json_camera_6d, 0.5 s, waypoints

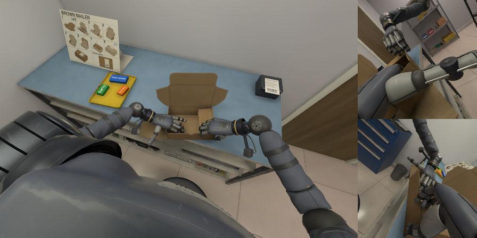R 141 83 642, -18 42 89, -95 -32 -4, 45, tips 15 15 124, 21 78 125, 4 73 116, -13 80 122, -27 81 109. L -33 75 737, 41 55 73, -88 1 48, 84, tips 122 -2 32, 18 -99 126, 5 -103 125, -12 -99 122, -40 -123 85. Base. Head 26 60. Camera 1466, 0 -50 -86
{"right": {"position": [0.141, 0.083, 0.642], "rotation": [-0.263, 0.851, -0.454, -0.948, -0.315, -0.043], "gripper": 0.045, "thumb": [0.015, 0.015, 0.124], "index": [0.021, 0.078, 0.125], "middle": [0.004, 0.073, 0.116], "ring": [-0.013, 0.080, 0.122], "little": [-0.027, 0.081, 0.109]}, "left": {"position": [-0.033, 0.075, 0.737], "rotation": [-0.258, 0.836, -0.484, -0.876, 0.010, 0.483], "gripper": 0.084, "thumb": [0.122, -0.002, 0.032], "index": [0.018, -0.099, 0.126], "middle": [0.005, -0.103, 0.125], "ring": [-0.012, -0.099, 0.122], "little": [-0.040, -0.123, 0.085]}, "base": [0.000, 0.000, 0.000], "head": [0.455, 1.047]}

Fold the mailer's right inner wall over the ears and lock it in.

{"right": {"position": [0.147, 0.085, 0.643], "rotation": [-0.267, 0.832, -0.486, -0.954, -0.299, 0.012], "gripper": 0.051, "thumb": [0.015, 0.016, 0.124], "index": [0.021, 0.078, 0.125], "middle": [0.002, 0.084, 0.130], "ring": [-0.012, 0.079, 0.121], "little": [-0.027, 0.080, 0.109]}, "left": {"position": [-0.032, 0.075, 0.745], "rotation": [-0.253, 0.834, -0.490, -0.885, 0.006, 0.466], "gripper": 0.085, "thumb": [0.122, 0.000, 0.032], "index": [0.028, -0.099, 0.125], "middle": [0.004, -0.104, 0.125], "ring": [-0.012, -0.099, 0.122], "little": [-0.040, -0.123, 0.085]}, "base": [0.000, 0.000, 0.000], "head": [0.455, 1.047]}
